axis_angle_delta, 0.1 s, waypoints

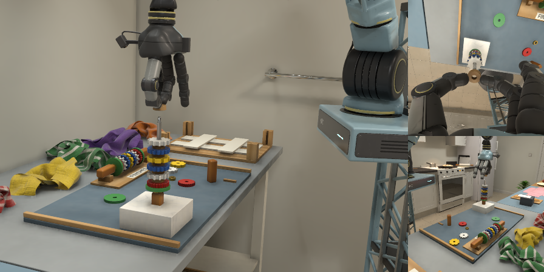R 610 231 1075, 0 0 -100, -21 -98 0, 21, tips 0 -27 158, 30 100 174, 0 18 160, -30 100 174. Camera 495 1294 1243, 1 -98 -22, -100 -2 4

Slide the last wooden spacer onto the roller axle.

position: 0.0 -0.1 -1.6; gripper: 0.7; thumb: 0.0 0.4 -0.2; index: 0.0 0.0 0.0; middle: 0.0 -0.5 -0.2; ring: 0.0 0.0 0.0
